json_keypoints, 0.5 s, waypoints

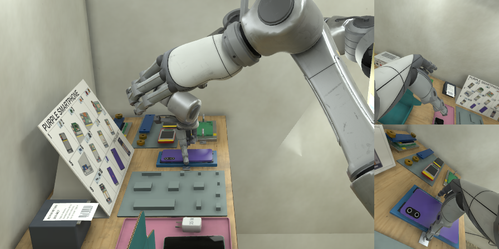R 600 -370 28, 0 -3 -100, -6 -100 3, 73, tips 9 -10 133, 17 110 135, 7 47 80, -11 43 71. L 612 264 441, 33 -71 -62, -89 -45 5, 104, tips 9 10 133, 25 -112 135, 7 -113 135, -11 -113 131. Base. Camera 580 985 653, 1 -93 -36, -100 1 -4
{"right": {"points": [600.1, -365.8, 147.5, 602.6, -323.5, 26.0, 597.0, -416.1, 29.1], "thumb": [8.7, -10.4, 132.9], "index": [16.5, 110.4, 134.9], "middle": [6.6, 46.9, 80.1], "ring": [-10.9, 43.4, 71.0]}, "left": {"points": [573.1, 349.8, 516.2, 557.1, 236.5, 444.5, 667.2, 292.4, 438.3], "thumb": [8.8, 9.9, 133.1], "index": [24.9, -112.5, 134.8], "middle": [6.5, -112.5, 135.3], "ring": [-11.4, -113.3, 131.3]}, "base": [0.0, 0.0, 0.000]}

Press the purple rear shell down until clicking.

{"right": {"points": [600.1, -371.7, 147.5, 602.5, -329.8, 26.0, 597.0, -421.8, 29.1], "thumb": [8.4, -9.7, 133.6], "index": [16.5, 112.5, 134.6], "middle": [6.6, 46.9, 80.3], "ring": [-10.9, 43.4, 69.5]}, "left": {"points": [572.7, 349.1, 516.5, 556.7, 235.9, 444.8, 666.9, 291.7, 438.7]}, "base": [0.0, -0.1, -0.001]}
